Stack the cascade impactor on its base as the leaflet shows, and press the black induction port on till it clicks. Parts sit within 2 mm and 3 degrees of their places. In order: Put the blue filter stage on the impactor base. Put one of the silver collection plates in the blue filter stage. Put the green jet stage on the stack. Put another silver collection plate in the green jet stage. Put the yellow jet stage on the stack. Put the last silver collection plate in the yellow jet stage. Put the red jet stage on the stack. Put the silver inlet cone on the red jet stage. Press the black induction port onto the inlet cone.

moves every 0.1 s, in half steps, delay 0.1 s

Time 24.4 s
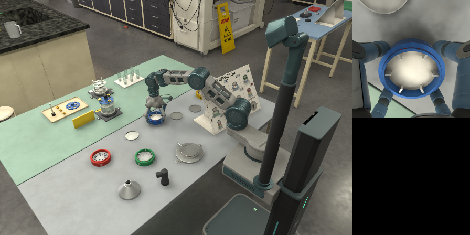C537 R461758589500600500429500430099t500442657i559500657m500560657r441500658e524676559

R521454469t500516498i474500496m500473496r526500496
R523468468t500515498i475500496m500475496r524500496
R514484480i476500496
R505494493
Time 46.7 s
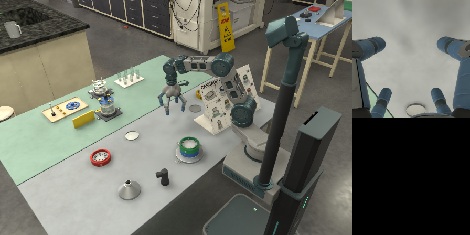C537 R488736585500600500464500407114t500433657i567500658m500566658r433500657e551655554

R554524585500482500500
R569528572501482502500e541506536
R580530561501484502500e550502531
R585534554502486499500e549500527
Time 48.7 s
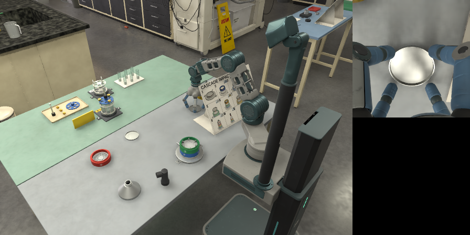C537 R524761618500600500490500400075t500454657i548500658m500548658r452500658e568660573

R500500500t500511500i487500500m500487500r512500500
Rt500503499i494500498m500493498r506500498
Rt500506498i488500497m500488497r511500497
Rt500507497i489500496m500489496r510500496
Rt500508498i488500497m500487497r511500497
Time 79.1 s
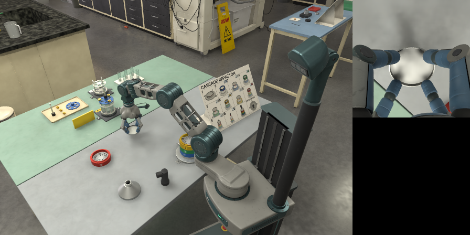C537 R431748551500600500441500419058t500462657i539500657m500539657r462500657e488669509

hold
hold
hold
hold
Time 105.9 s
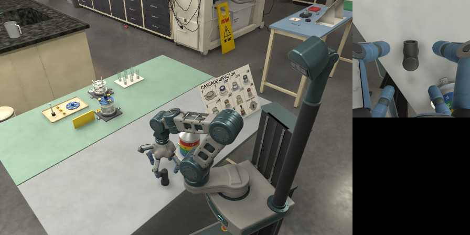C537 R479739466500600500544500590096t500443657i558500657m500558657r443500657e536650429

R501562502t500512500i488500500m500488500r512500500e445480497
R503554503t500511500i488500500m500488500r512500500e455488506
R500542500t500511500i488500500m500488500r512500500e468494509
R502528499t500511500i488500500m500488500r512500500e480498507
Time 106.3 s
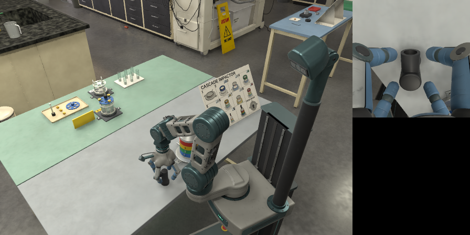C537 R479752466500600499544500590066t500458657i543500657m500543658r457500657e523646427

R500516500t500511500i488500500m500488500r512500500e488500505
Rt500511500i488500500m500488500r512500500
R500502500t500511500i488500500m500488500r512500500
Rt500511500i488500500m500488500r512500500
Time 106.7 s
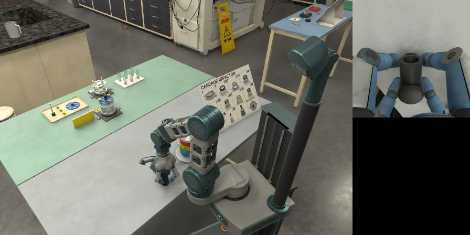C537 R479756466500600500543500590039t500472657i529500657m500529658r471500657e520646429

Rt500506498i491500496m500490496r509500496
Rt500513492i479500487m500477487r522500487
R500500500t500523484i465500475m500464474r535500475
R500492500t500526482i461500471m500460470r540500471
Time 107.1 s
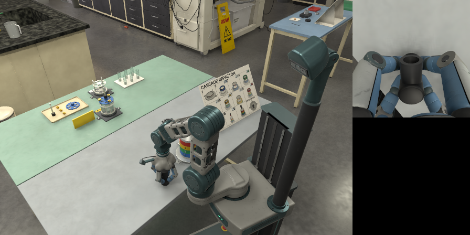C537 R479757466500600500544500590026t500478657i523500657m500523658r477500657e520646428

R500482500t500526484r539500471
R504462505500490500500m500460470r539500471e512500477
R508446512500478500500e515500469
R511444517500472500500e515500474
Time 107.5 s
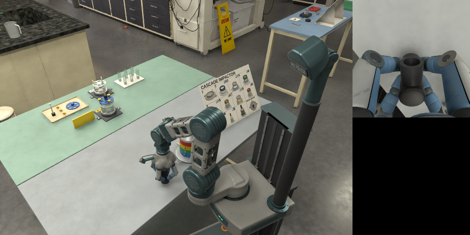C537 R479752466500600500541500591024t500479655i522500656m500522657r478500656e522646426

R511454519499474498500e510502484
R509474514499484498500e502500493
R504490505
hold
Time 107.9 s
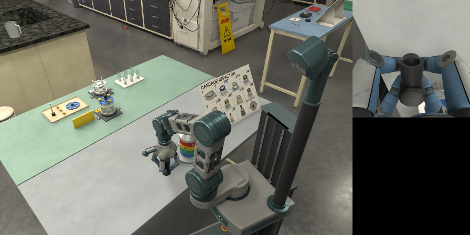C537 R481743470500600500525500597024t500479655i522500656m500522657r478500656e525646421

hold
R505484509500486500500
R513468518500474500500
R516462525500470500500
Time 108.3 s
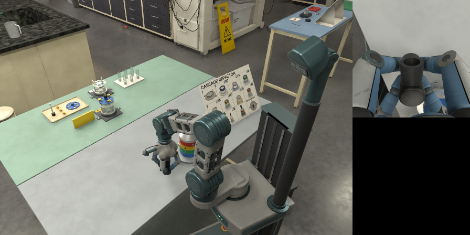C537 R482741470500600500520500598024t500479655i522500656m500522657r478500656e525646421

R516464525500470500500
R516464525500468500500
R518466527500466500500
R516466528499464498500
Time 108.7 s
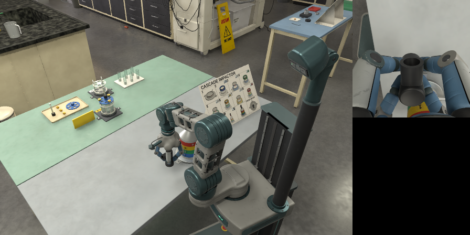C537 R486733476500600500497500600024t500479655i522500656m500522657r478500656e525646420

R516466528500464497500
R518466527502464499500
R519468526500464500500
R518468527500464500500
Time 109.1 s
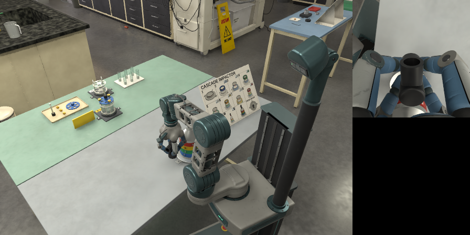C537 R489726482500600500470500595024t500479655i522500656m500522657r478500656e524646420

R517468530500464500500
R519468529499462498500
R519468529499462498500
R516468528500464500500
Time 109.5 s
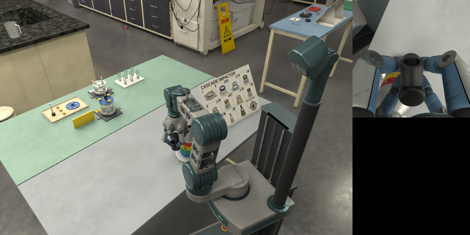C537 R493719488500600500445500583024t500479655i522500656m500522657r478500656e522647422

R517468530500464500500
R519468529500462500500
R519470529500464500500t500525486m500460469
R519470529500466500500
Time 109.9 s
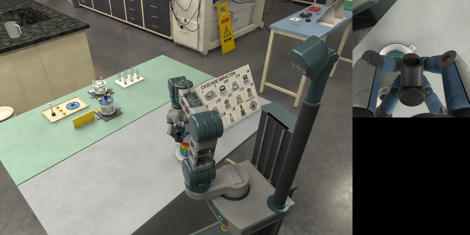C537 R497712494500600500424500565024t500479655i522500656m500522657r478500656e519646426

R519470529500466500500
R519470531500466500500
R519470531500466500500
R521472532500468500500
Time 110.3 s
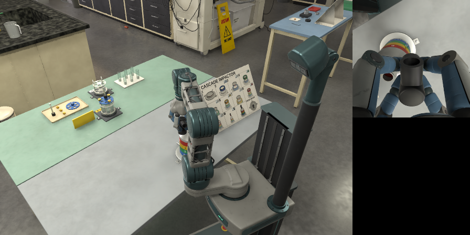C537 R501705501500600500410500543024t500479655i522500656m500522657r478500656e517646431

R523474533500470500500
R521478534500472500500
R521482534500474500500
R523496533500474500500
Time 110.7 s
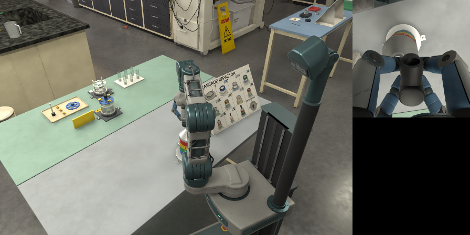C537 R506700508500600500402501521024t500479655i522500656m500522657r478500656e515646438

R521510532500476500500
R514522522501480502500
R506526510501484502500
R501516502
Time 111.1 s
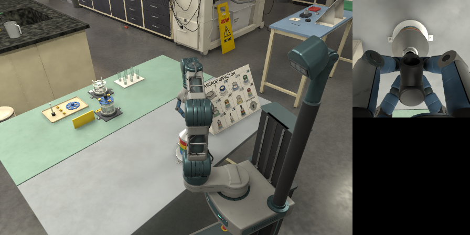C537 R510702514500600499400500503024t500479655i522500656m500522657r478500656e515645443

hold
R500500500
hold
hold
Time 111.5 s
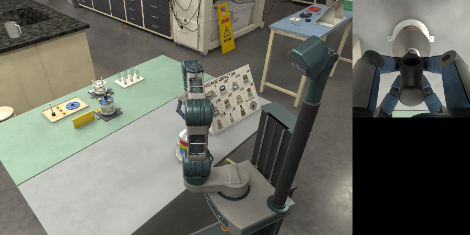C537 R510704514500600500400500499024t500479655i522500656m500522657r478500656e515645443

R500514500
R500528500
R500528497
R502518499
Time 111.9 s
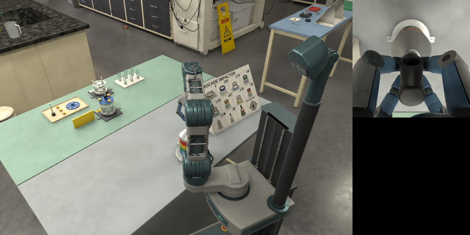C537 R510707514500600500400500499024t500479655i522500656m500522657r478500656e515645443

R500514500500502500500
R500516500
R500518500t500524486i462499473r539499471
R500516500
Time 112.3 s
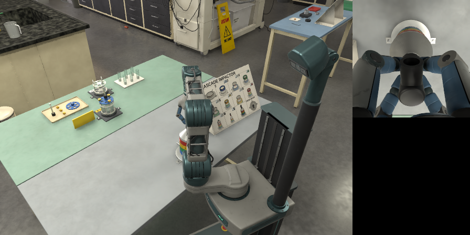C537 R510711514500600500400500500024t500479655i522500656m500522657r478500656e515645443

R500514500
R500516500
R500518500
R498522501499500498500t500526484i461500471m500461471
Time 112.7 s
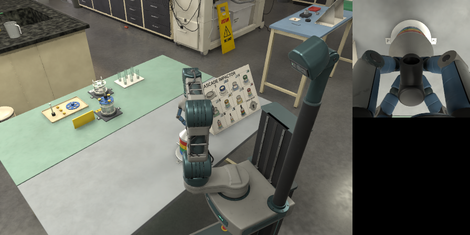C537 R511713514499600500400499500024t500478655i522500656m500522656r478500656e515645442

hold
R498520501
R498510501
R498500501
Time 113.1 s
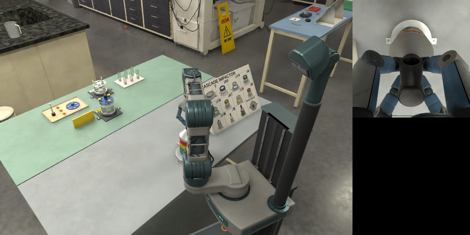C537 R511713514500600501400500500024t500479655i521500656m500522656r478500656e515645442

R498496501
R500494500
hold
hold
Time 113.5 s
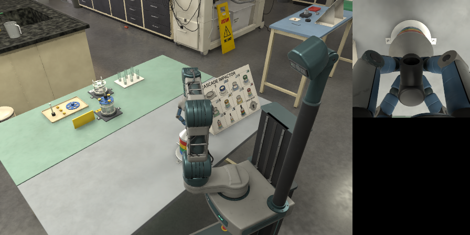C537 R510712514500600500400500500024t500479655i522500656m500522656r478500656e515646442

hold
R500500500
R500502500
R500502500
R500502500
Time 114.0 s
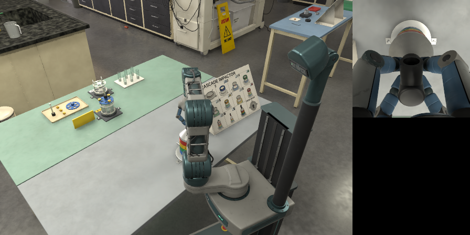C537 R510712514500600500400500500024t500479655i522500656m500522656r478500656e515645442

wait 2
Rt500520489i469500480m500469480r531500480
Rt500507497i489500495m500489495r511500495
Rt500499500i501500500m500501500r499500500
Rt500497500i503500500m500503500r497500500
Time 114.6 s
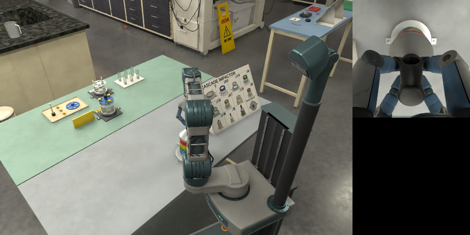C537 R511713514500600500400500500027t500477656i523500656m500523656r477500656e515645442

Rt500495500i505500500m500505500r495500500
Rt500481501i519500501m500519501r481500501
Rt500468501i532500501m500531501r469500501
Rt500469501i531500501m500531501r469500501
Rt500481500
